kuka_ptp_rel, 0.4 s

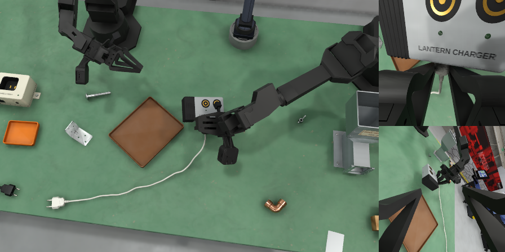R joints 4 -22 135 75 67 17, 317 -270 234, 19 91 -37, 61 19 77, 66. L joints 51 49 47 27 66 61, 391 -71 74, -12 -51 -85, -32 83 -45, 16. Camera 773 -14 1055, -36 -10 -93, -19 98 -3

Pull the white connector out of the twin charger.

R: PTP_REL {A1 8.05, A2 1.13, A3 -1.21, A4 -4.02, A5 -11.91, A6 -10.38}
L: PTP_REL {A1 1.84, A2 -1.84, A3 3.49, A4 1.67, A5 -8.85, A6 19.15}
L: GRIP(6.1)
